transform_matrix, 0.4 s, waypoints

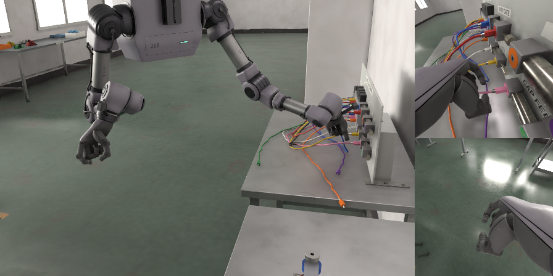R 268 -391 217, 53 -9 -84, -64 -69 -33, 12, tips 15 28 108, 23 65 109, 5 43 74, -11 40 66, -27 38 60. L 447 596 107, 32 28 -91, 76 -65 6, 12, tips 16 -28 109, 23 -65 110, 5 -44 74, -11 -40 66, -27 -37 59. Base. Camera 1391 -732 710, -78 52 -35, 57 82 -4
right matrix: 0.556 -0.642 0.527 0.268 -0.715 -0.693 -0.089 -0.391 0.423 -0.328 -0.845 0.217; gripper: 0.012; thumb: 0.015 0.028 0.108; index: 0.023 0.065 0.109; middle: 0.005 0.043 0.074; ring: -0.011 0.040 0.066; little: -0.027 0.038 0.060
left matrix: 0.566 0.761 0.316 0.447 0.709 -0.645 0.284 0.596 0.420 0.064 -0.905 0.107; gripper: 0.012; thumb: 0.016 -0.028 0.109; index: 0.023 -0.065 0.110; middle: 0.005 -0.044 0.074; ring: -0.011 -0.040 0.066; little: -0.027 -0.037 0.059
base: 0.000 0.000 0.000

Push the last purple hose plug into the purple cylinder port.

right matrix: 0.556 -0.642 0.528 0.267 -0.715 -0.693 -0.089 -0.391 0.423 -0.328 -0.845 0.217
left matrix: 0.816 0.428 0.388 0.439 0.409 -0.902 0.136 0.568 0.408 0.048 -0.912 0.114; gripper: 0.011; thumb: 0.016 -0.029 0.109; index: 0.023 -0.066 0.109; middle: 0.005 -0.044 0.075; ring: -0.011 -0.040 0.067; little: -0.027 -0.037 0.060
